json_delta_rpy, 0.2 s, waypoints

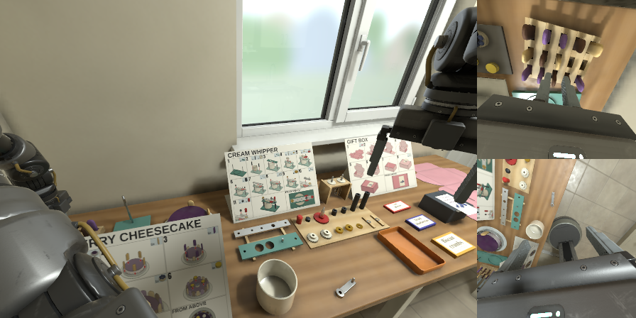R 527 1 1168, 0 0 -100, 0 -100 0, 110. L 86 789 854, 0 0 -100, 68 73 0, 22. Base. Camera 119 59 1358, 67 57 -47, 64 -77 0

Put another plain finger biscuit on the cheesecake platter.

{"right": {"position": {"x": -0.3, "y": 0.7, "z": -0.1}}, "left": {"position": {"x": -11.8, "y": 11.0, "z": -14.0}, "rotation": {"roll": 0.1, "pitch": 0.1, "yaw": 0.3}}}
